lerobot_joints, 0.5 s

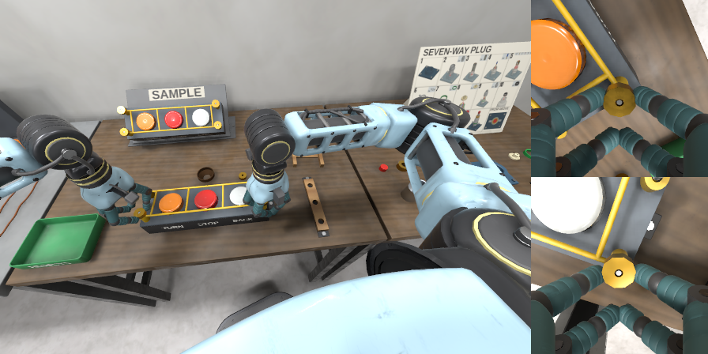R joints 76 50 -78 134 85 -97 169, 328 -130 93, 0 0 -100, 7 -100 0, 19, tips 18 -18 131, 19 17 131, -19 6 128, -19 -6 128. L joints 95 47 -97 108 -88 86 -171, 451 168 93, 0 0 -100, -63 78 0, 19, tips 19 17 131, 19 -18 131, -19 -6 128, -19 5 128. Torso joints 683. Base. Camera 118 -31 525, 54 -24 -80, -41 -91 0
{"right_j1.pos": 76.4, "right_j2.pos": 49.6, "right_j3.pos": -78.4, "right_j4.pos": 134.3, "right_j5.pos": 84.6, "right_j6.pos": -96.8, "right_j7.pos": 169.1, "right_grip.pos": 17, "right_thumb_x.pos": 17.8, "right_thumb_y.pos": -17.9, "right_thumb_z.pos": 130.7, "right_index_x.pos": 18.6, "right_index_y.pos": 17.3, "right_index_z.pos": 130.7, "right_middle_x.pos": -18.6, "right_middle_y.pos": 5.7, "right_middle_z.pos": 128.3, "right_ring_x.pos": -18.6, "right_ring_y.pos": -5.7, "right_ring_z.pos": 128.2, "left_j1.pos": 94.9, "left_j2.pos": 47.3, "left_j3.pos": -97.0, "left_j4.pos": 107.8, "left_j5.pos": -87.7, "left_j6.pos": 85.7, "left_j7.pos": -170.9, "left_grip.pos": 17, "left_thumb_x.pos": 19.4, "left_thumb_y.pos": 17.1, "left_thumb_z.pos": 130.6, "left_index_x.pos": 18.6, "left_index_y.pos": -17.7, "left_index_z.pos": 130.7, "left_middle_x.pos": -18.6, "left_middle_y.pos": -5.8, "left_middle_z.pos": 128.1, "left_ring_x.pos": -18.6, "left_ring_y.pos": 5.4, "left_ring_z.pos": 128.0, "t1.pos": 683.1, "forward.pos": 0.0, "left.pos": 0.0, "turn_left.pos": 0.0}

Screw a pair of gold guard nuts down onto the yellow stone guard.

{"right_j1.pos": 76.9, "right_j2.pos": 49.7, "right_j3.pos": -77.7, "right_j4.pos": 134.3, "right_j5.pos": 85.6, "right_j6.pos": -97.4, "right_j7.pos": 169.2, "right_grip.pos": 21, "right_thumb_x.pos": 18.0, "right_thumb_y.pos": -21.2, "right_thumb_z.pos": 130.9, "right_index_x.pos": 18.6, "right_index_y.pos": 20.8, "right_index_z.pos": 131.0, "right_middle_x.pos": -18.6, "right_middle_y.pos": 9.0, "right_middle_z.pos": 128.4, "right_ring_x.pos": -18.6, "right_ring_y.pos": -9.0, "right_ring_z.pos": 128.4, "left_j1.pos": 95.2, "left_j2.pos": 47.4, "left_j3.pos": -96.3, "left_j4.pos": 107.7, "left_j5.pos": -87.4, "left_j6.pos": 86.5, "left_j7.pos": -171.0, "left_grip.pos": 21, "left_thumb_x.pos": 19.2, "left_thumb_y.pos": 20.6, "left_thumb_z.pos": 130.7, "left_index_x.pos": 18.6, "left_index_y.pos": -21.2, "left_index_z.pos": 130.9, "left_middle_x.pos": -18.6, "left_middle_y.pos": -9.2, "left_middle_z.pos": 128.3, "left_ring_x.pos": -18.6, "left_ring_y.pos": 8.8, "left_ring_z.pos": 128.1, "t1.pos": 684.0, "forward.pos": 0.1, "left.pos": 0.0, "turn_left.pos": 0.0}
